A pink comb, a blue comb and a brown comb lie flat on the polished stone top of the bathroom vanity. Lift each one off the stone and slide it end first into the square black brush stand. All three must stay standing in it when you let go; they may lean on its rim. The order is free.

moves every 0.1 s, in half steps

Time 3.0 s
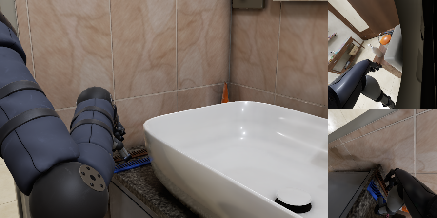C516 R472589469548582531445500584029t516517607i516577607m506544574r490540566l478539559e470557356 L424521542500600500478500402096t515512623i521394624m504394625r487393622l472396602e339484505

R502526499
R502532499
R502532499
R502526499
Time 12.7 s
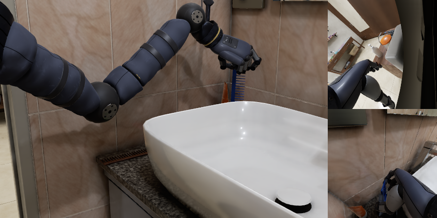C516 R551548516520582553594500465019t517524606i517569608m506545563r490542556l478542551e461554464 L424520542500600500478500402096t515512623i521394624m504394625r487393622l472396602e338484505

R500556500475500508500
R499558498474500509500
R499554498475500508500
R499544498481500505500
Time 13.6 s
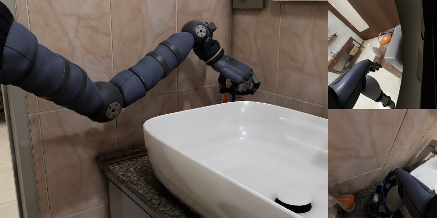C516 R551564515514594532594498465019t517524606i517569608m506545563r490542556l478542551e463554463 L424520542500600500478500402096t515512623i521394624m504394625r487393622l472396602e338484505

hold
Rt499506498i501492497
R498502501t500502499i501497499
Rt500499500i500501500
Rt500498500i500502500
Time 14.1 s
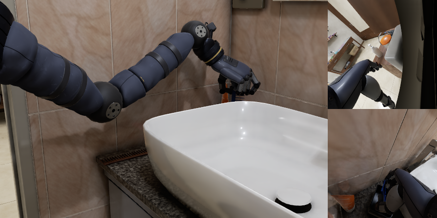C516 R551564516514594532594498465020t517523606i517570608m506545563r490542556l478542551e463554463 L424520542500600500478500402096t515512623i521394624m504394625r487393622l472396602e338484505

Rt500496501i500502500
Rt498495500i499503499
Rt498494500i499506499m500499505r500500503l501498504
Rt499497500i499505500m500498507r500499503l500499503
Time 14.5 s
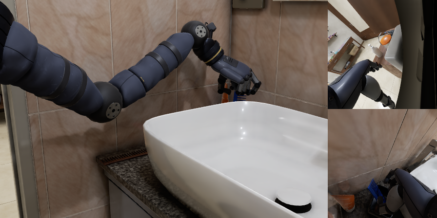C516 R551564516514594532594498465027t516518607i516574607m506544564r490542556l478541551e463554463 L424521542500600500478500402096t515512623i521394624m504394625r487393622l472396602e338484505

Rm500498508r500498507l501498506
Rm500500506r500500504l500499503
Rm500501504r500499503
R498496494499494498500r500500502l500500502
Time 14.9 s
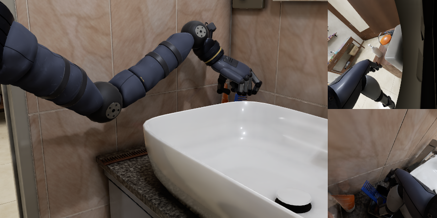C516 R551564516514594532594498465029t516516607i516577608m506543573r490541562l478539556e463554463 L424520542500600500478500402096t515512623i521394624m504394625r487393622l472396602e338484505

R495490488497486497500
R487486482498476494500m500500501r500500502
R479484478495468491500r500500502l501500502
R468486474493462488500
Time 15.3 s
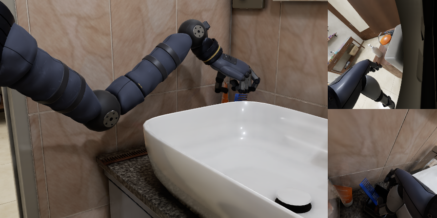C516 R548562512512594532598493481029t516516607i516577608m506544574r490541565l478539558e462559459 L424521542500600500478500402096t515512623i521394624m504394625r487393622l472396602e338484505

R458490472491456486500
R450498471490454485500
R443502472490454485500
R437506472489454483500
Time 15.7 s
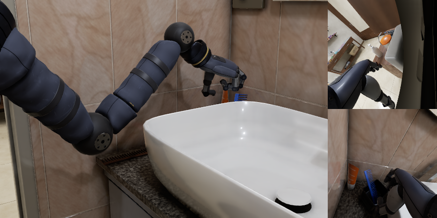C516 R538561506513595529597482516029t516516607i516577608m506544574r490541566l479539560e458570449 L424521542500600500478500402096t515512623i521394624m504394625r487393622l472396602e338484505

R436508473489454483500
R434512474487452485500
R436514473487452485500
R434514471489454483500
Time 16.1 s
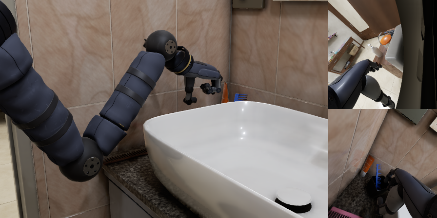C516 R524563500516595525582473550029t516516607i516577608m506544574r490541566l479539560e454579436 L424521542500600500478500402096t515512623i521394624m504394625r487393622l472396602e339484505

R436516470489454483500
R437518472489454483500
R439516470489454483500
R439518470489454483500
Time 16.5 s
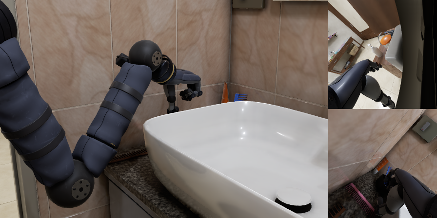C516 R510566494521595523556469577029t516516607i516577608m506544574r490541566l479539560e452585421 L424520542500600500478500402096t515512623i521394624m504394625r487393622l472396602e339484505

R440518469487454482500
R442520471487454482500
R442522471489454481500
R442524471489456481500
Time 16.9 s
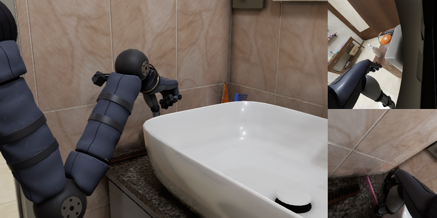C516 R497571487527594523521471593029t516516607i516577608m506544574r490541566l479539560e451587405 L424521542500600500478500402096t515512623i521394624m504394625r487393622l472396602e338484505

R442526471489456481500
R441528473488456479500
R441530473486458477500
R441534476488458476500
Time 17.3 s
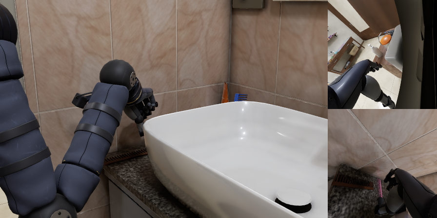C516 R484577481535591524486480597029t516516607i516577608m506544574r490541566l479539560e450585389 L424520542500600500478500402096t515512623i521394624m504394625r487393622l472396602e338484505

R441538476489458475500
R444540479489462475500
R450538484491466476500
R459534488492472481500
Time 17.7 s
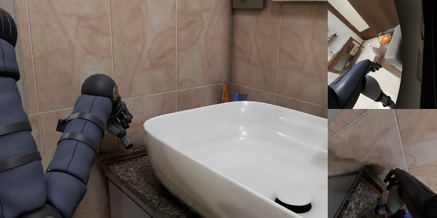C516 R472585477544585528456493589029t516516607i516577608m506544574r490541566l479539560e449582376 L424520542500600500478500402096t515512623i521394624m504394625r487393622l472396602e338484505

R468530490494480484500
R479520494497488490500
R490508498
hold
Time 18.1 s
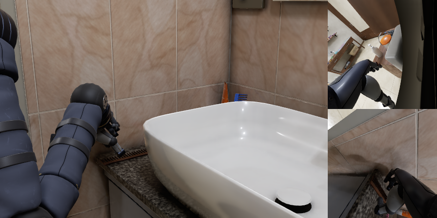C516 R467589476548582531446500584029t516516607i516577608m506544574r490541566l479539560e448580372 L424520542500600500478500402096t515512623i521394624m504394625r487393622l472396602e338484505

R500500500500500500500
hold
R500506503
R496516508500498500500e490506506
R492522512
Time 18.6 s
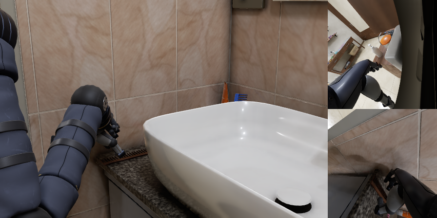C516 R467591477548582531446500584029t516516607i516577608m506544574r490541566l479539560e447581372 L424520542500600500478500402096t515512623i521394624m504394625r487393622l472396602e338484505

R489524512500498500500
R491524511500498500500
R495522507
R498518501
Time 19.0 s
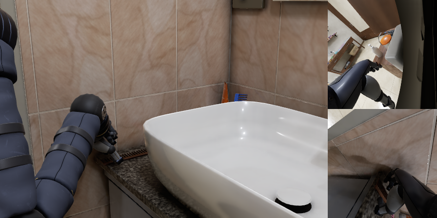C516 R466596479548582531445500584029t516516607i516577608m506544574r490541566l479539560e445582373 L424520542500600500478500402096t515512623i521394624m504394625r487393622l472396602e338484505

R500518500
R498514501
hold
Rt501500500
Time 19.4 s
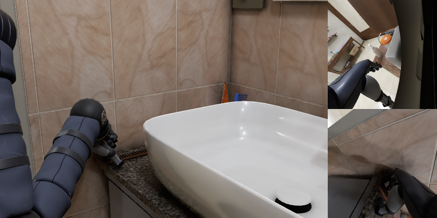C516 R466598479548582532445500584029t515517607i516577607m506544574r490541566l479539560e444581372 L423520542500600500478500402096t515512623i521394624m504394625r487393622l472396602e338484505

hold
Rt502500500
Rt502506499i500495500
R500504500
Rt502505500
Ri501495500
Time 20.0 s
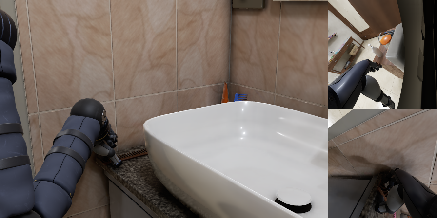C516 R465598480548582532445500583022t516522606i516574607m506544574r490541566l479539560e444582372 L423521542500600500478500402096t515512623i521394624m504394625r487393622l472396602e338484505

hold
Ri500495500
Rt500496500i501496500
Rt500498500i500500501
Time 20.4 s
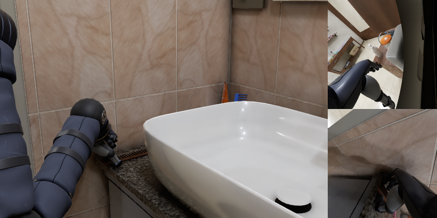C516 R465598480548582532445500583020t516522606i517570607m506544574r490541566l479539560e444582372 L423520542500600500478500402096t515512623i521394624m504394625r487393622l472396602e338484505

Rt500502500i500499500m500500499l500500499
Rt500505499i500498499m500500497r500500497l500500497
Ri501497499
R498502494i501496499m500500497r500500497
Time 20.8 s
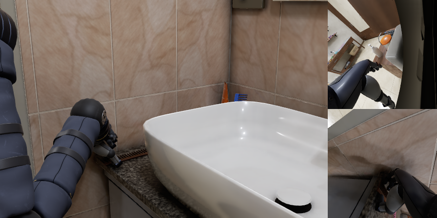C516 R465598480548582532445500584019t516523606i517570607m506544572r491541563l479540557e444582372 L423520542500600500478500402096t515512623i521394624m504394625r487393622l472396602e338484505

R494500484t501503500m500500497r499500497l500500498
R489498475m500500497l501501498
R487496469m500500497r500500497l501501498
R484496469500502500500t500502499m500500497r500501497l500501498
